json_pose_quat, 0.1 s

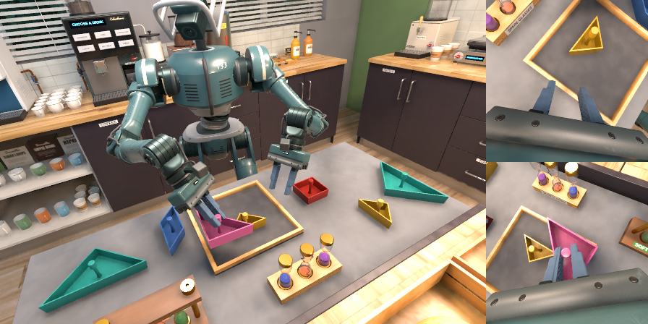R 641 -43 120, 32 46 -83, 83 -55 1, 15. L 528 152 84, 32 -37 -87, -76 -65 -1, 40. Base. Camera 1091 -29 561, -83 12 -54, 19 98 -8
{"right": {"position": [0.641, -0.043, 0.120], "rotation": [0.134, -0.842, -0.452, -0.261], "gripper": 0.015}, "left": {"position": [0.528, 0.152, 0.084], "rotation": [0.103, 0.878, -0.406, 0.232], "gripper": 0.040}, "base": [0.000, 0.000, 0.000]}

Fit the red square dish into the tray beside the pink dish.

{"right": {"position": [0.647, -0.036, 0.103], "rotation": [0.141, -0.829, -0.474, -0.262], "gripper": 0.000}, "left": {"position": [0.506, 0.194, 0.087], "rotation": [0.089, 0.905, -0.339, 0.242]}}
